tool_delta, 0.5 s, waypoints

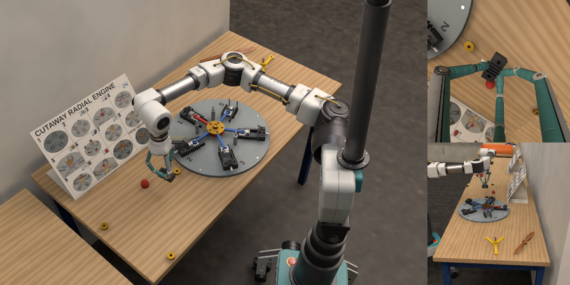R -183 1240 926, -1 100 0, -47 0 -88, 16, tips 0 -27 199, 3 7 198, -6 6 198. Base. Camera 1346, 0 76 65, 100 1 0

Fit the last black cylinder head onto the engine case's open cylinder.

R509354464501500494485t500516496i489488493m509487495 B500500500
